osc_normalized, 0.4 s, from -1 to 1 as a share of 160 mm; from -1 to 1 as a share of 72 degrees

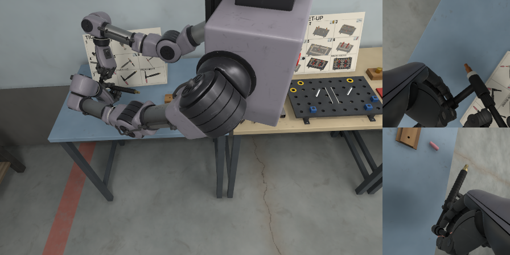R 682 -117 1123, 61 24 -76, -79 30 -54, 15, tips 15 32 124, 22 62 125, 5 62 125, -11 40 66, -27 38 59. L 630 -94 1066, 5 -95 -30, -4 -30 95, 14, tips 15 -31 124, 22 -61 126, 5 -60 125, -12 -60 122, -30 -55 109. Base. Camera -70 531 1803, 29 -56 -78, -92 -38 -7

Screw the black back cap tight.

[0.002, -0.004, -0.007, 0.009, -0.002, 0.002, 0.82, 0.000, 0.024, 0.000, 0.001, -0.024, 0.000, 0.000, -0.020, 0.000, 0.000, 0.000, 0.000, 0.000, 0.000, 0.000, 0.000, 0.000, 0.000, 0.000, 0.000, 0.000, 1.00, 0.000, 0.000, 0.000, 0.000, 0.000, 0.000, 0.000, 0.000, 0.000, 0.000, 0.000, 0.000, 0.000, 0.000, 0.000, 0.000, 0.000, 0.000]
